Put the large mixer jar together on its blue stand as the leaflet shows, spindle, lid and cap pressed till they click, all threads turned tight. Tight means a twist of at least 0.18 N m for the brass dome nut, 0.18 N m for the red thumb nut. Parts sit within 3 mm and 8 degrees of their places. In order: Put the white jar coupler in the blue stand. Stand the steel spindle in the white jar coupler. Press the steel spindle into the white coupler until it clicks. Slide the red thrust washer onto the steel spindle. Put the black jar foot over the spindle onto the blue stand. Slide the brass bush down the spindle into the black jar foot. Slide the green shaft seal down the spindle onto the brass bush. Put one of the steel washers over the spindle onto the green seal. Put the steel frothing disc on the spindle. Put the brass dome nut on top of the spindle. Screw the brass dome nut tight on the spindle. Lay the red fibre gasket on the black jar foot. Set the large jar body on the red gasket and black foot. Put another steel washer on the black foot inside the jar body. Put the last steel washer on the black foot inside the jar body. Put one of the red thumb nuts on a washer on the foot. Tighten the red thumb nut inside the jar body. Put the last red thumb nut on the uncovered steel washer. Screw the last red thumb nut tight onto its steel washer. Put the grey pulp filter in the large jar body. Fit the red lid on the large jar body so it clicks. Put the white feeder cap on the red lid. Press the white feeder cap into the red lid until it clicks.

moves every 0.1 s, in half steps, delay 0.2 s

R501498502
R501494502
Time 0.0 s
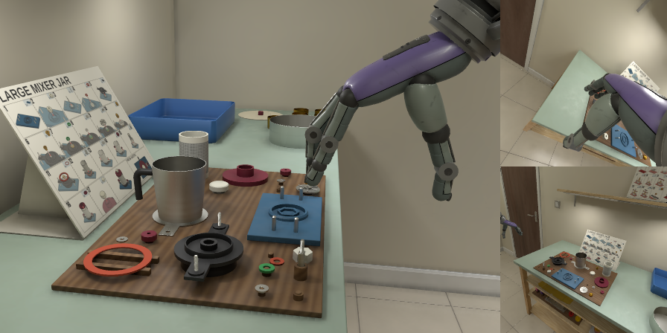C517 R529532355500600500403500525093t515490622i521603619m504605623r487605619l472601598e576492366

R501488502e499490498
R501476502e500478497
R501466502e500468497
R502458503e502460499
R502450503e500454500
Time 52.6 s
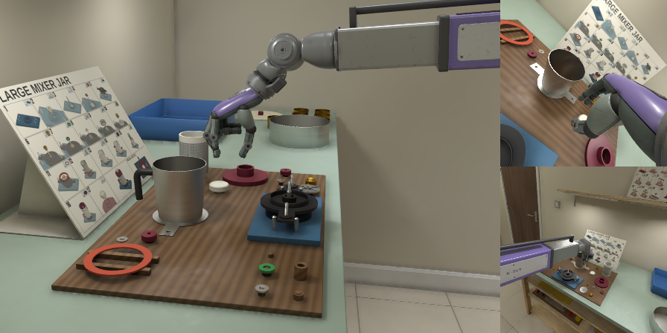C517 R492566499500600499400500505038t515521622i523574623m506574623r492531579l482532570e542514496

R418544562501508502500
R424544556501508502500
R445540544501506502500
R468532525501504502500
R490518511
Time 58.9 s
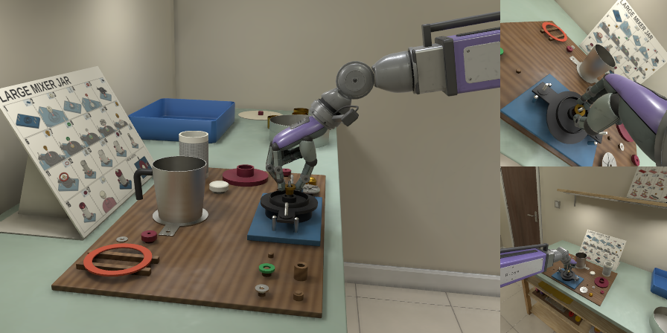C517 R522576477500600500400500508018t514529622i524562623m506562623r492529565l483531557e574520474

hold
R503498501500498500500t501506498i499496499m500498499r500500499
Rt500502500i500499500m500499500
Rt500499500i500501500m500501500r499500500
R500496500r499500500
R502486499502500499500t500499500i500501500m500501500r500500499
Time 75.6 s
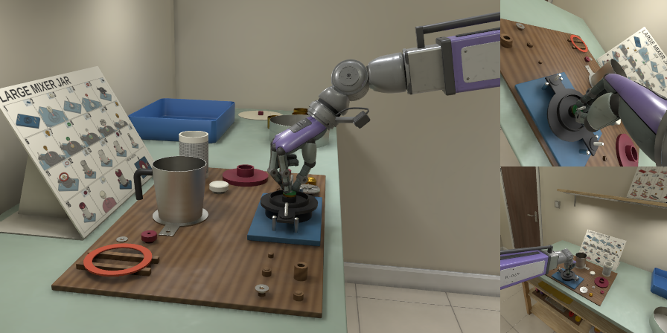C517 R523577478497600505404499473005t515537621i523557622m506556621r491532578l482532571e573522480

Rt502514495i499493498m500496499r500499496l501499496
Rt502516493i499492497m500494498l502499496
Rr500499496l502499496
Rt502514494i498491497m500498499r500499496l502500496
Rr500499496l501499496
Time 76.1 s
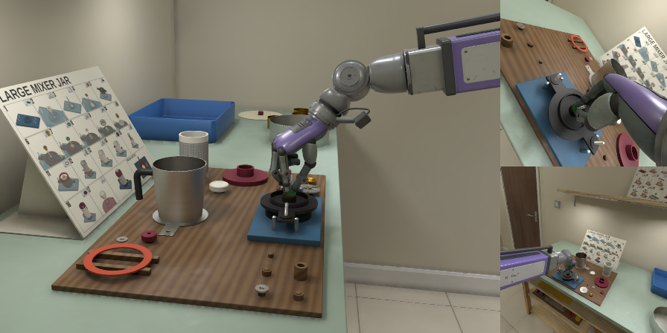C517 R523577478498600505404499473001t515540621i524558622m506553620r491531575l482531567e573522480

R498520501
R498510501t502507497i499494499m500504501r500500499l501500501
R499498503t501496500i500503500m500511503r500501503l500501505
R499496503t500488502i500508501m500516504
Rt500486502i500510501m500513502r500501503
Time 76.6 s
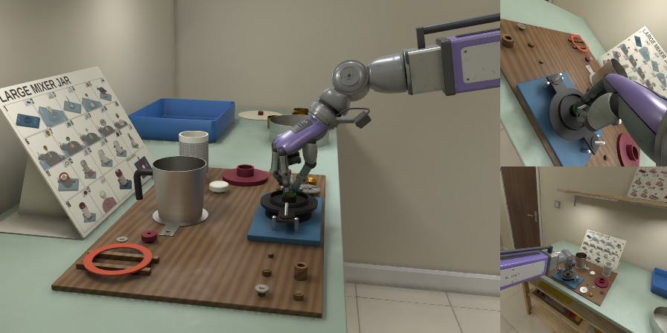C517 R523577478498600505404500473001t515540620i524559622m506553620r492530572l483530563e573522480

Ri500510500m500511501r500501503l500500503
Rt500496500i500507499m500505500l500501503
Ri500502500m500501500
Ri500499500
R502496499i500497500m500499500l500501502
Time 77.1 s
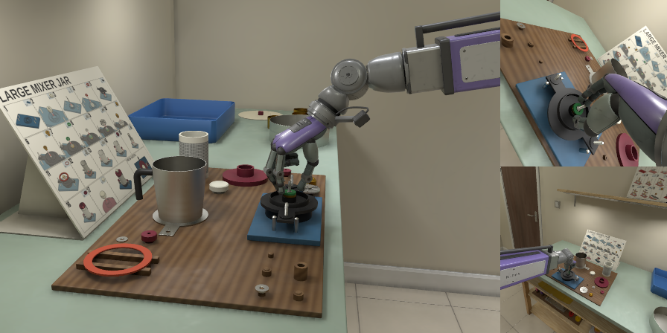C517 R523577478499600505404500473028t515527622i524570622m506569623r492532578l483531568e573521480

R502480499i500498500
R501462497t500499500i500501500m500501500
R496446477498502501500i500501500
R490440450498504501500l500500501
R484462421497506499500
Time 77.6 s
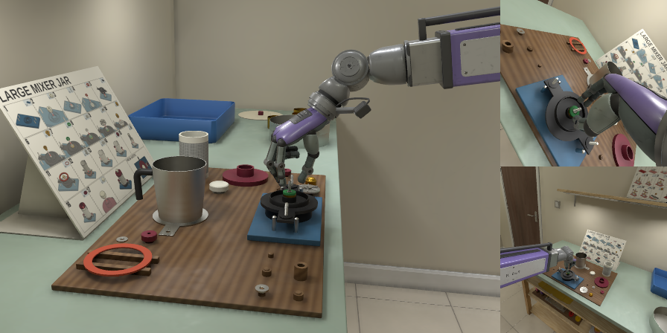C517 R523573477499600505404500473027t515527622i524568623m506569623r492532578l482532570e573518480

R478492399497506499500
R475514390497508499500
R475526390497508499500
R476534391498508501500
R477536393497508502500
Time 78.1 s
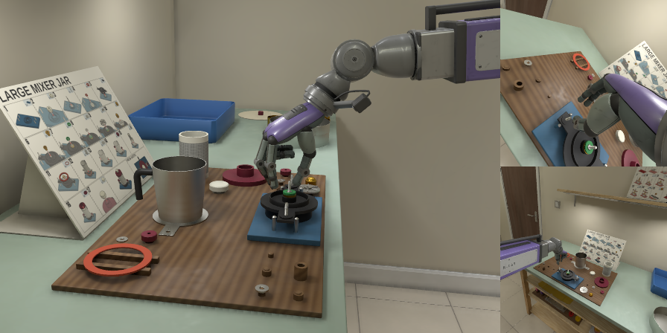C517 R518566455500600504402500479028t515526622i524569623m506570623r492532578l482532570e569512462

R478536395496508500500
R476536396496506500500
R478538399496506500500
R480540407496506500500
R485534430498506501500
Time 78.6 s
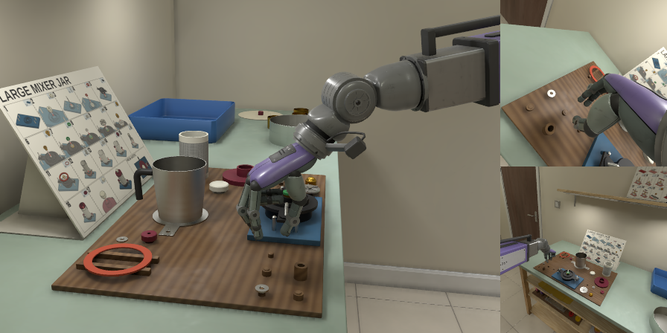C517 R510577423500600501401500486028t515526622i524569623m506570623r492532578l482532570e562521437

R491528457
R498514480
hold
hold
hold
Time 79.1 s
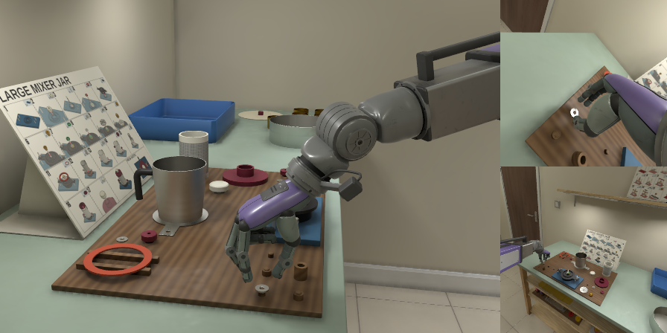C517 R507585409500600501401500490028t515526622i524569623m506570623r492532578l482532570e558528422

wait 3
R502512503
R503524505
R502526503
R501522502
R501512502
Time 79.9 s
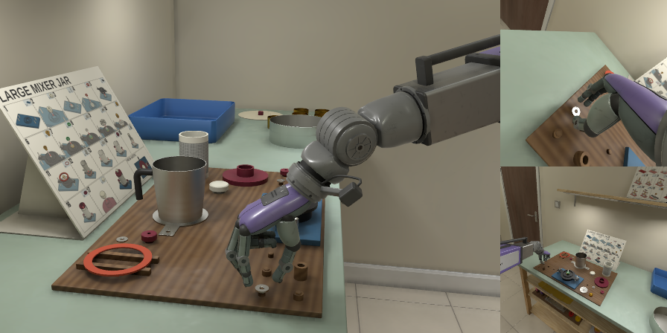C517 R507587409500600500401500490028t515526622i524569623m506570623r492532578l482532570e558531422

hold
hold
Rt500503500i500498500m500497500
Rt500504500i500497500m500496500
Rt500504500i500497500m500496500
Rt500504500i500497500m500496500
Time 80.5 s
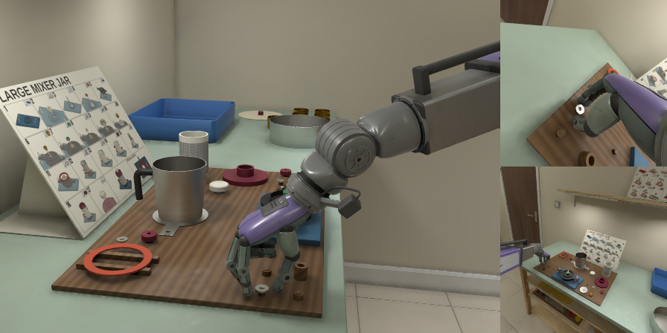C517 R507591409500600500401500490027t515526622i524569623m506569623r492532578l482532570e558534422

Rt500503500i500497500m500496500
Rt500503500i500497500m500496500
Rt500503500i500497500m500496500
Rt500504500i500496499m500496500
Rt500499500i500501500m500495500
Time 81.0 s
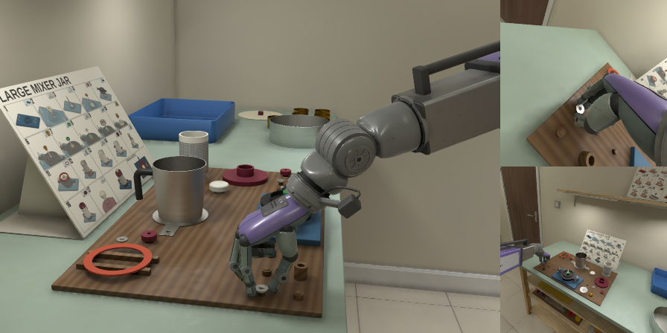C517 R507591409500600500401500490017t515532622i524564623m506563623r492532578l482532570e558533422

Rt500502499i499500500m500499500
Rt501503499i499499500r500499497l500500498
Rt501505499i500498500r500499496
Rt500504499r500499496l501500497
Rm500499499r500499496
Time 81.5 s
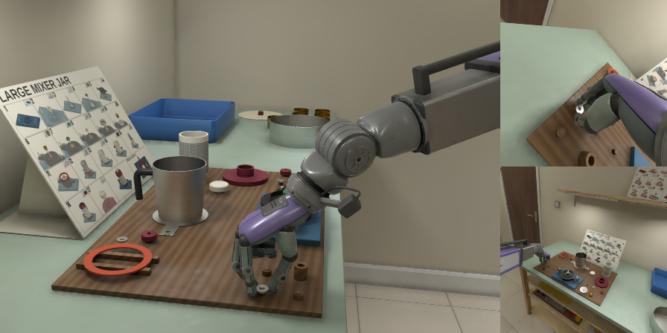C517 R507591409500600500401500490014t515532622i523564623m506559623r492532578l482532570e558533422

Rt500503499
Rl501500499
hold
R502488503
R503468510
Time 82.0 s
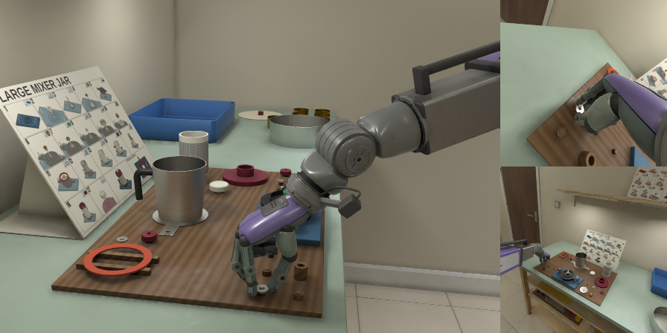C517 R507591409500600500401500490013t515533622i524563623m506560622r492531574l482532566e558533422

R508448533
R516436567
R523442595
R525452610
R526462617
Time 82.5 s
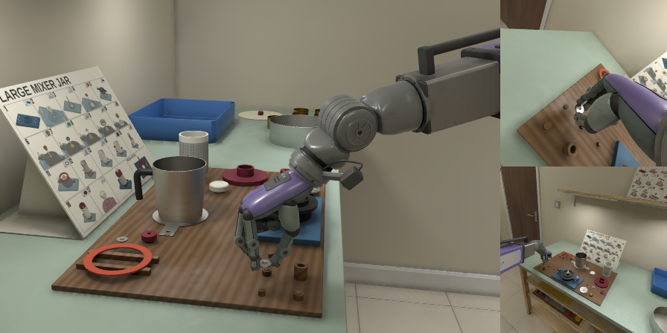C517 R509581417500600500401500490013t515533622i524563623m506560622r492530574l483532566e560525429

R527470618t502503499
R527474618
R527474621
R527476621
R526482617
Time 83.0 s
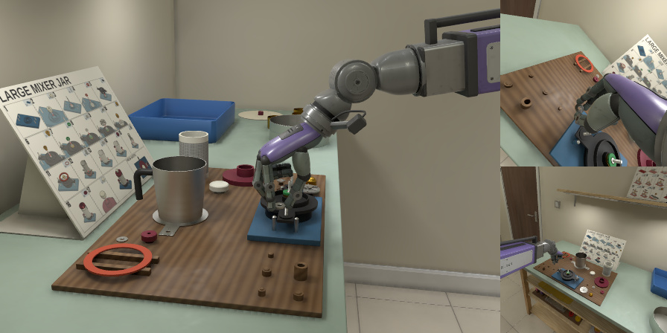C517 R516571447500600500401499490013t516533622i524563623m506560622r492530574l483532566e568517454

R524490600
R517498573
R509502543
R504502519t500502499i499497499
hold
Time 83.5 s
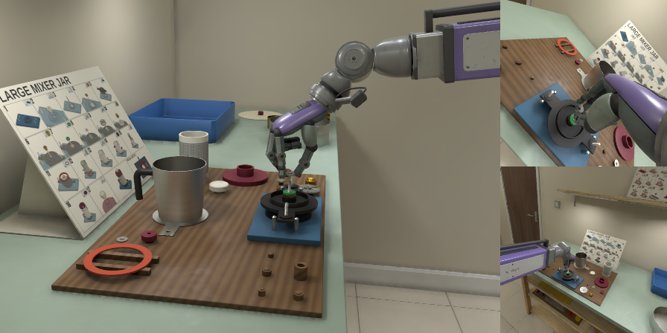C517 R522568474499600500401499490013t516533622i524564623m506560622r492530573l483532566e574514477

hold
hold
hold
hold
hold
